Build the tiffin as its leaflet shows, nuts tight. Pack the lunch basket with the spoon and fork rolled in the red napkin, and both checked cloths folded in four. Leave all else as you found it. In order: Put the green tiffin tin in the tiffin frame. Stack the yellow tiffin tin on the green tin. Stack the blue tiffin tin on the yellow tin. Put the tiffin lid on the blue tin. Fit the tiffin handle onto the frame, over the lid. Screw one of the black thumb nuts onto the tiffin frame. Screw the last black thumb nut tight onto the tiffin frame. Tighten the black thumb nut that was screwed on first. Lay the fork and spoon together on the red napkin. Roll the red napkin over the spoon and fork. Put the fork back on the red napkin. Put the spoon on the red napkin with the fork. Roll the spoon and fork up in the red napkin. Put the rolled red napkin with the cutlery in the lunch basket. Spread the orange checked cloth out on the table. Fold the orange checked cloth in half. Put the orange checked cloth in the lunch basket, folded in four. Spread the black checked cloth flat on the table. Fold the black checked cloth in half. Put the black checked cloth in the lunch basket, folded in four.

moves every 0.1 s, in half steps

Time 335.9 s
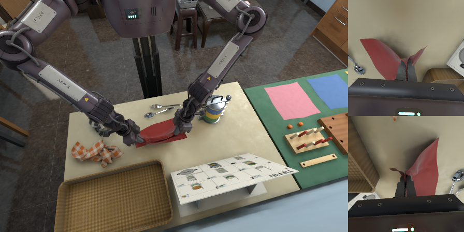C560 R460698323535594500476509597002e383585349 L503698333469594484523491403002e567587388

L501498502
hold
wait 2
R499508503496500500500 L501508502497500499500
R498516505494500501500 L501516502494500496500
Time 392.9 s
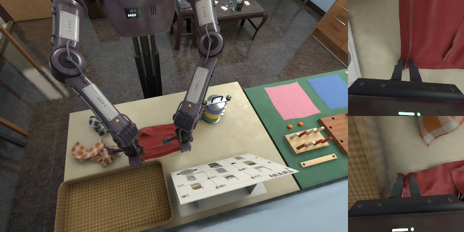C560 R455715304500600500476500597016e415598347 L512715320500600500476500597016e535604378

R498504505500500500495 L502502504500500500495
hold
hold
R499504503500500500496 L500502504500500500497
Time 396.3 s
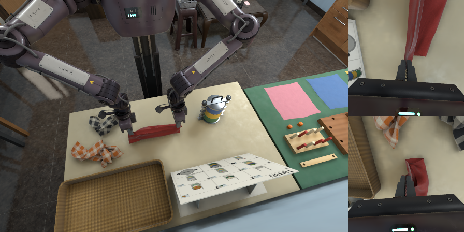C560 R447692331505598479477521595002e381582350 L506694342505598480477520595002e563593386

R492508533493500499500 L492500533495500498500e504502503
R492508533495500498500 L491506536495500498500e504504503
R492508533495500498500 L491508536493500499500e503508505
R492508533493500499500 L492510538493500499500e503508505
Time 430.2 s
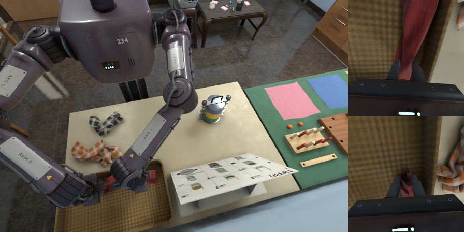C560 R418705270496599517477483596028e372601300 L464705281496599517477483596028e506606324

R502468499487500497500 L503466501487500497500
R503468501489500496500 L503468501487500497500
R501466502490500498500 L501468502490500498500
R501464502490500498500 L500464504493500499500
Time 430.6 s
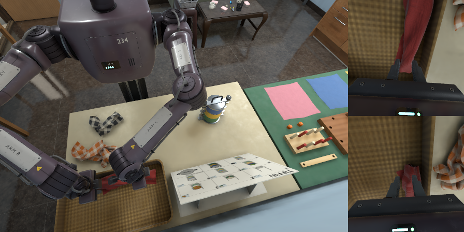C560 R418698269498600508477491597028e365597301 L464698280498600508477491597028e512601325

R501460506492500497500 L501460506493500499500e513466498
R499456507493500499500 L501458506492500497500e507458501
R499456507493500499500 L500458509492500497500e510462502
R499458507493500499500 L500458509493500499500e511470504
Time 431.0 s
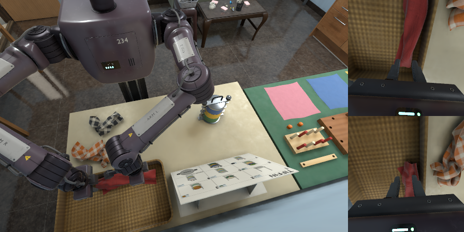C560 R418689270500600502477498597028e360593303 L464689281500600502477498597028e516593325

R500458509493500499500e490472507 L502458508493500499500e506466504
R500454513e495462507 L501454511e504460504
R497450517e493464508 L497450517e503462505
R495448518e494466510 L496448520e503466505
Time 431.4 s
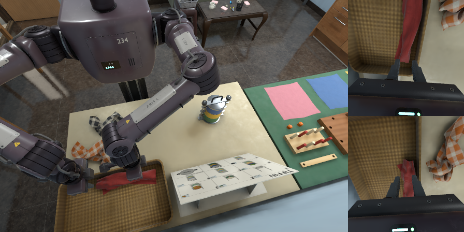C560 R417679273500600500476500597028e357586306 L463679284500600500477500597028e518584327

R497452517e497464508 L498452519e504468507
R499470512e502476504 L500470513e500480504
R501490506 L501490506
hold
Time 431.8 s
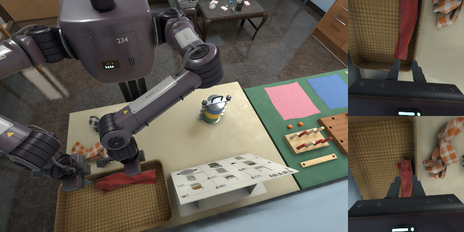C560 R417674274500600500476500597028e355580307 L463674286500600500477500597028e519580328

hold
hold
hold
hold
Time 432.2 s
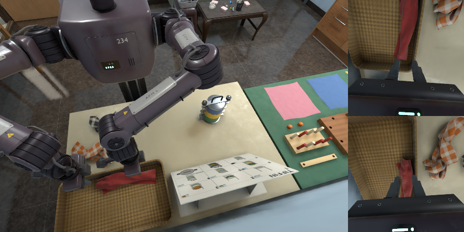C560 R417674274500600500476500597028e356580307 L463674286500600500477500597028e519580328

R502496504 L501498502
R504498503 L500498500
hold
hold
hold
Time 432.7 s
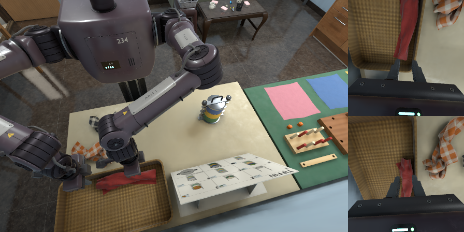C560 R417674274500600500476500597028e356580307 L463674285500600500477500597028e519580328

R490494503 L477514529500500500508
R481492503 L451528553
R477492503 L440532563
R477492503 L440532563
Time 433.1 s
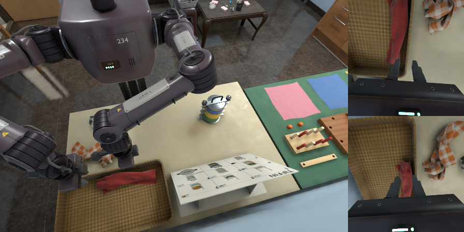C560 R414673274500600500476500597028e353580309 L454679294500600500477500597028e515583326

R479492502 L442534562e462520490
R479492502 L448534557
R479492502 L460536542
R479492502 L470540526
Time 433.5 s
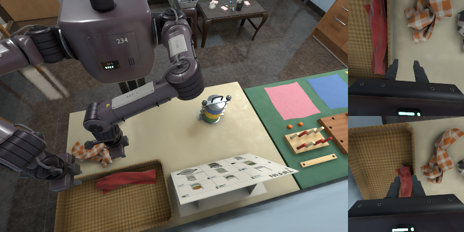C560 R409671274500600500476500597028e349580312 L442687306500600500477500597036e507588324

R479492502 L478544518
R479492502 L479544517
R479492502e487494511 L479542517
R479492502e490486512 L478542518
